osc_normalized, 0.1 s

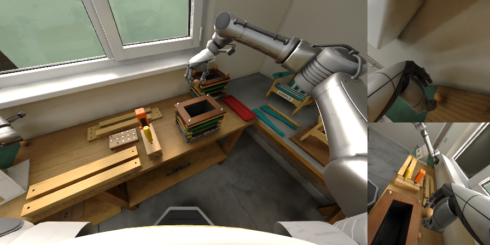R 682 -61 290, 0 0 -100, -12 99 0, 23, tips 15 31 134, 25 69 135, 7 71 135, -11 65 131. L 500 881 84, 6 19 -98, -30 -93 -20, 44, tips 14 -21 134, 25 -81 135, 6 -81 136, -11 -82 131. Base. Head 0 49. Camera 134 3 616, 66 0 -75, 0 -100 0

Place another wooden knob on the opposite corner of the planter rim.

[0.000, 0.000, 0.000, 0.000, 0.000, 0.000, 0.84, 0.000, 0.000, 0.000, 0.000, 0.000, 0.000, 0.000, 0.000, 0.000, 0.000, 0.000, 0.000, 0.000, 0.000, 0.000, 0.000, 0.000, 0.000, 0.15, 0.000, 0.000, 0.000, 0.000, 0.000, 0.000, 0.000, 0.000, 0.000, 0.000, 0.000, 0.000, 0.000, 0.000, 0.000, 0.000, 0.000]
